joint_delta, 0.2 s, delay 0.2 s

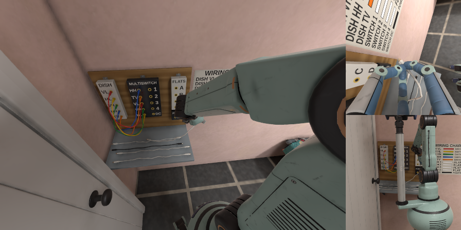R joints -2 -6 133 117 -40 89, 390 -129 1106, 37 -55 -75, -65 43 -63, 0, tips 0 -1 143, 9 4 145, -10 3 145. Torso joints 288. Base. Head -25 43. Camera 46 175 1544, 66 -31 -69, -42 -91 0

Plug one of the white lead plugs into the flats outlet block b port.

R497500417583549251535t500521483i466483468m534483469 B500500500
